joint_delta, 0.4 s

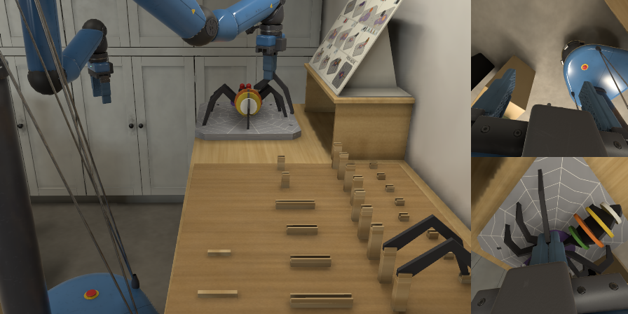R joints -18 49 57 0 -106 85, 661 -26 168, -1 0 -100, -92 -39 1, 5. L joints 47 -11 123 0 -112 -47, 270 420 56, 0 1 -100, 0 -100 -1, 94. Torso joints 690. Base. Camera -185 -1131 470, 51 77 -38, 84 -55 1

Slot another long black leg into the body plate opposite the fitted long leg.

R497497455500552502495 B500500500
